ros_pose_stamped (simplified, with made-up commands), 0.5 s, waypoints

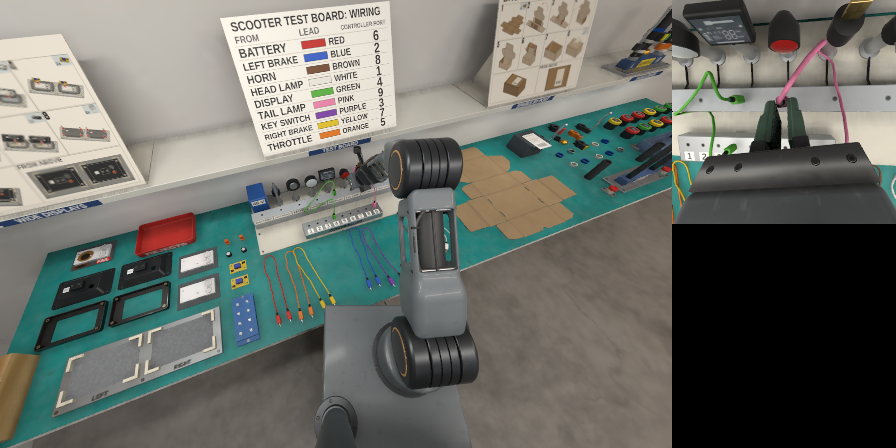R 654 94 923, 51 27 -82, 47 -88 0, 12. Base. Head 0 55. Camera 12 167 1559, 57 0 -82, 0 -100 0
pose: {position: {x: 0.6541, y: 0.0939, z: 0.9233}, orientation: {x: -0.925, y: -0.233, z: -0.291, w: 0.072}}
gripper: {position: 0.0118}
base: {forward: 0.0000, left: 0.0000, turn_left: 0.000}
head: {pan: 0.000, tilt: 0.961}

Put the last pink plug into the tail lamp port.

pose: {position: {x: 0.6572, y: 0.0950, z: 0.9132}, orientation: {x: -0.925, y: -0.234, z: -0.291, w: 0.073}}
gripper: {position: 0.0000}
head: {pan: -0.002, tilt: 0.959}
